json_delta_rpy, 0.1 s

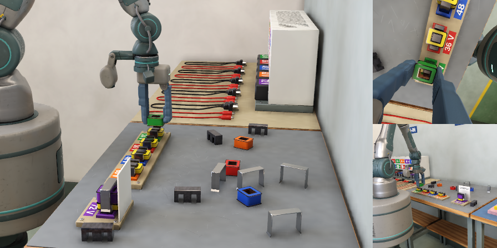R 406 -33 71, 1 -1 -100, -91 41 -1, 43. Camera 152 -1392 481, 25 92 -29, 97 -26 0

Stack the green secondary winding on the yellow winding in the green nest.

{"arm": {"position": {"x": 0.2, "y": 3.4, "z": -2.3}, "grip": 0.41}}
